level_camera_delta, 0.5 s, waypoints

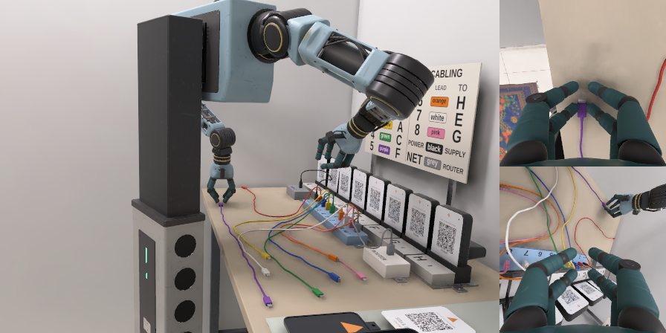R 228 193 1196, -42 70 57, -40 -71 58, 15, tips 19 -16 131, 19 16 131, -19 16 131, -19 -16 132. L -90 383 1465, -2 98 18, 99 0 11, 12, tips 18 15 130, 19 -13 130, -19 -14 130, -19 14 130. Base. Camera 407, 1 18 98, 100 -3 0

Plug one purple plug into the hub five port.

R500500500499500500499t500501500i500499500m500500500r500498500 L500502500500500500504t500501500i500498501m500505501r500493500 B500500500
